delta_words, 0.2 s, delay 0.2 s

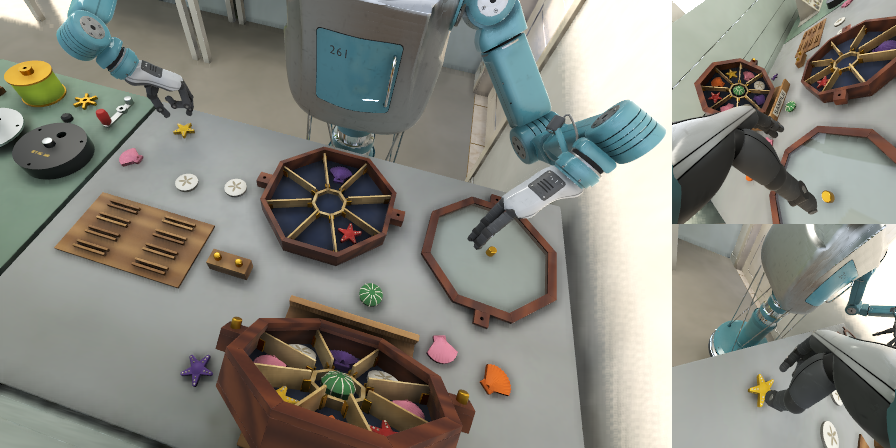R -350 568 676, 1 100 0, 98 -1 19, 22, tips 15 21 124, 15 73 125, 6 44 75. L 336 496 329, 0 100 0, 87 0 50, 96, tips 15 12 123, 21 -106 124, 4 -106 125. Base. Camera 629, 6 84 54, 100 -7 0

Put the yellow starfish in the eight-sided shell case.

R down 9 away 1 tipaway 0 open 1t500499500i500500500m499500500 L right 0
